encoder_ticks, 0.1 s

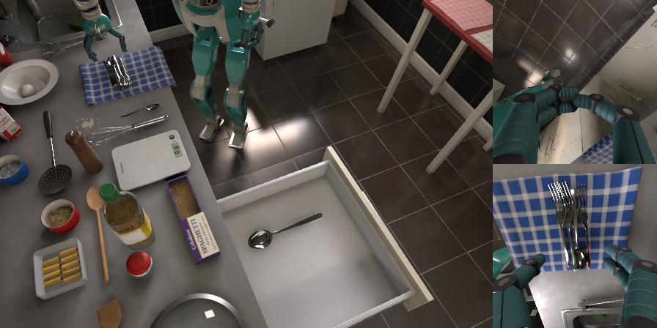R joints 93 62 -57 95 94 -102 106, 506 -206 1011, -1 1 -100, 63 -78 -1, 88, tips 0 -54 146, 12 52 147, -12 52 147. L joints 87 91 -50 129 -71 97 49, 352 277 1036, 0 1 -100, 97 -23 0, 0, tips 0 6 128, 12 -3 130, -12 -3 130. Torso joints 452. Base. Camera 1309 571 1832, -51 -17 -84, -31 95 0
3109,2752,1403,3132,3122,886,3252,88,0,-54,146,12,52,147,-12,52,147,3043,3085,1480,3520,1241,3146,2604,0,0,6,128,12,-3,130,-12,-3,130,452,0,0,2048

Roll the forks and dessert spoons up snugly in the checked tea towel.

3108,2708,1388,3089,3091,903,3244,88,0,-54,146,12,52,147,-12,52,147,3043,3086,1480,3520,1241,3145,2603,0,0,6,129,12,-2,130,-12,-2,130,452,0,0,2048
